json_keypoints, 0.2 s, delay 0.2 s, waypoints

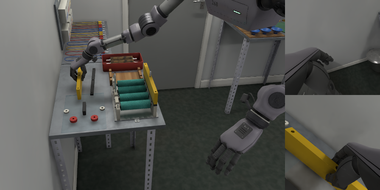R 555 -544 42, 1 2 -100, 97 -24 1, 12, tips 16 32 124, 22 60 126, 5 59 125, -12 58 122, -30 57 109. L 355 387 235, 0 0 -100, -100 0 0, 96, tips 15 12 123, 26 -105 124, 5 -106 125, -16 -106 122, -40 -102 103. Base. Camera 840 729 836, -39 -71 -58, -88 47 2
{"right": {"points": [553.2, -546.4, 161.9, 539.1, -539.9, 41.8, 570.0, -547.6, 42.0], "thumb": [15.8, 32.4, 123.9], "index": [21.5, 59.6, 125.6], "middle": [5.0, 58.8, 125.5], "ring": [-11.7, 57.9, 121.5], "little": [-30.1, 56.8, 109.4]}, "left": {"points": [355.0, 387.5, 355.2, 296.9, 387.5, 235.2, 412.9, 387.4, 235.2], "thumb": [15.0, 12.0, 123.1], "index": [25.9, -105.4, 124.4], "middle": [5.0, -106.2, 125.3], "ring": [-16.1, -106.3, 121.7], "little": [-39.7, -102.0, 103.2]}, "base": [0.0, 0.0, 0.000]}

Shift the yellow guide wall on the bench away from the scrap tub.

{"right": {"points": [552.6, -547.0, 157.1, 544.7, -541.2, 37.0, 564.7, -545.9, 37.2], "thumb": [17.3, 60.9, 111.8], "index": [20.0, 42.5, 118.5], "middle": [5.0, 49.3, 121.0], "ring": [-11.8, 53.8, 120.0], "little": [-30.2, 55.6, 108.8]}, "left": {"points": [354.9, 387.4, 354.9, 296.8, 387.4, 234.9, 412.8, 387.3, 234.9]}, "base": [-0.1, -0.1, 0.000]}
